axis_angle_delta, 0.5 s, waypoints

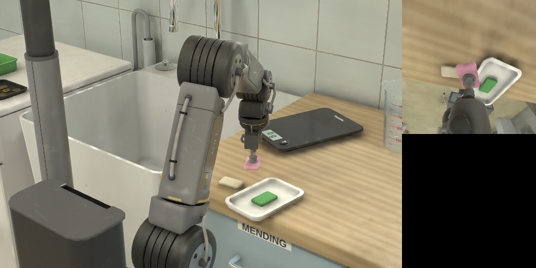R 489 143 58, 0 0 -100, 49 -87 0, 0. Camera -656 -692 789, 68 60 -42, 65 -76 -2

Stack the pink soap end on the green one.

position: -5.1 -6.9 -0.3; rotation: -0.02 0.01 -1.00 20.8
